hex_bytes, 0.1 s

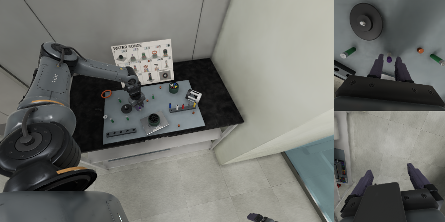R 414 785 -142, 0 100 0, 58 0 -82, 94. L -187 787 497, 1 100 0, 74 -1 67, 32. Base. Head 55 59. Camera 1622, 0 86 51, 100 0 0

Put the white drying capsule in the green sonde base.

8008008008008008000007FF800816800800800B01800800800800800
